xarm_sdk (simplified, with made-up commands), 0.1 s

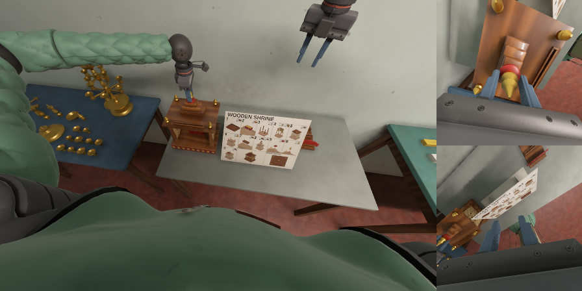R 639 -195 1330, 0 0 -100, -38 -92 0, 36. L 667 233 1109, 0 0 -100, -99 -12 0, 38. Base. Head 9 59. Camera 132 11 1587, 51 8 -86, 16 -99 0
right.set_servo_cartesian([638.9, -194.8, 1330.3, -179.9, 0.0, -22.6])
right.set_gripper_position(275)
left.set_servo_cartesian([666.7, 232.9, 1109.1, -180.0, -0.2, -83.1])
left.set_gripper_position(293)
base.move(0.0, 0.0, 0.0)
head.move(9.0, 58.6)

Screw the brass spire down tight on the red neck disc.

right.set_servo_cartesian([638.7, -194.9, 1330.0, -179.9, 0.1, -22.6])
left.set_servo_cartesian([667.2, 232.8, 1108.7, -180.0, -0.2, -83.1])
left.set_gripper_position(0)
